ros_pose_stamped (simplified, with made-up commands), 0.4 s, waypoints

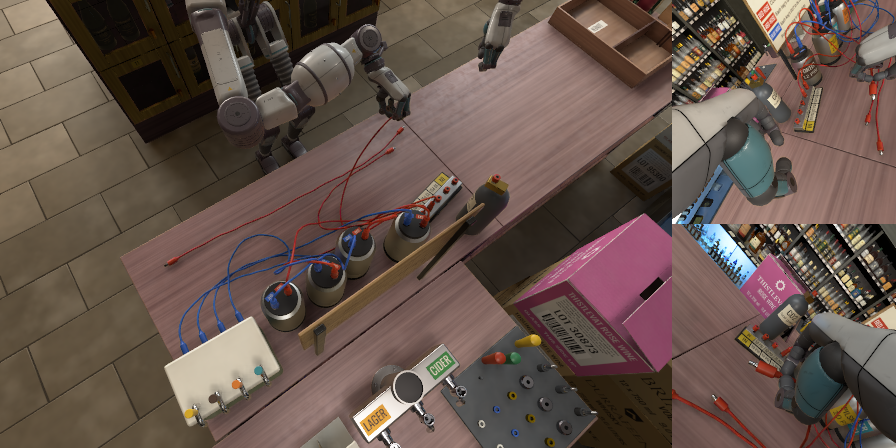R 682 98 188, 30 -17 -94, 94 23 26, 0, tips 24 47 134, 28 66 137, 9 56 78. L 738 385 323, 0 0 -100, -75 66 0, 11, tips 24 -36 133, 26 -80 135, 9 -55 93. Base. Camera 1219 -566 1184, -31 27 -91, 58 81 4
right_pose: {position: {x: 0.6815, y: 0.0983, z: 0.1884}, orientation: {x: 0.621, y: 0.765, z: 0.030, w: 0.170}}
right_gripper: {position: 0.0000}
right_thumb: {thumb_x: 0.0239, thumb_y: 0.0466, thumb_z: 0.1336}
right_index: {index_x: 0.0275, index_y: 0.0656, index_z: 0.1366}
right_middle: {middle_x: 0.0090, middle_y: 0.0560, middle_z: 0.0785}
left_pose: {position: {x: 0.7380, y: 0.3850, z: 0.3228}, orientation: {x: -0.410, y: 0.912, z: 0.000, w: 0.001}}
left_gripper: {position: 0.0106}
left_thumb: {thumb_x: 0.0242, thumb_y: -0.0362, thumb_z: 0.1334}
left_index: {index_x: 0.0260, index_y: -0.0798, index_z: 0.1350}
left_middle: {middle_x: 0.0087, middle_y: -0.0546, middle_z: 0.0929}
base: {forward: 0.0000, left: 0.0000, turn_left: 0.000}

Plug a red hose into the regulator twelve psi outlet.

right_pose: {position: {x: 0.7431, y: 0.1158, z: 0.2484}, orientation: {x: 0.537, y: 0.790, z: -0.002, w: 0.295}}
right_gripper: {position: 0.0003}
right_thumb: {thumb_x: 0.0259, thumb_y: 0.0586, thumb_z: 0.1271}
right_index: {index_x: 0.0305, index_y: 0.0526, index_z: 0.1281}
right_middle: {middle_x: 0.0090, middle_y: 0.0552, middle_z: 0.0791}
left_pose: {position: {x: 0.7380, y: 0.3841, z: 0.3227}, orientation: {x: -0.410, y: 0.912, z: -0.001, w: 0.001}}
left_gripper: {position: 0.0105}
left_thumb: {thumb_x: 0.0244, thumb_y: -0.0360, thumb_z: 0.1329}
left_index: {index_x: 0.0259, index_y: -0.0797, index_z: 0.1350}
left_middle: {middle_x: 0.0080, middle_y: -0.0546, middle_z: 0.0924}
